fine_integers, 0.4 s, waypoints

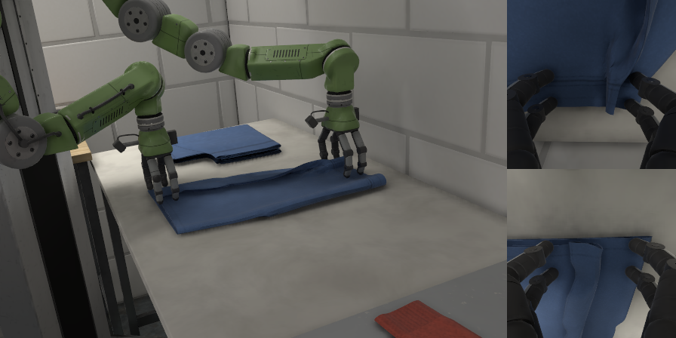R 221 34 26, 0 0 -100, -57 82 0, 84, tips 18 -50 147, 18 50 146, -18 50 147, -18 -50 147. L 630 184 26, 0 0 -100, -57 82 0, 84, tips 18 50 146, 18 -50 146, -18 -50 146, -18 50 146. Base. Camera 708 -1018 452, -23 92 -33, 97 21 -9
22131,3360,2632,-9460,29922,-29,8437,1801,-5041,14695,1842,4995,14649,-1842,5006,14677,-1842,-5026,14661,62989,18446,2640,9441,-29948,-28,8381,1815,4987,14598,1842,-4994,14641,-1842,-5020,14641,-1842,5008,14638,0,0,0

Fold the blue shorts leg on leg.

17426,10788,3904,-9646,30552,4955,8520,1801,-4952,14694,1842,5024,14678,-1842,5062,14670,-1842,-5060,14659,57573,26080,2996,9268,-29472,-2103,8389,1815,4978,14602,1842,-4877,14627,-1842,-4950,14644,-1842,4979,14641,-7,-8,0
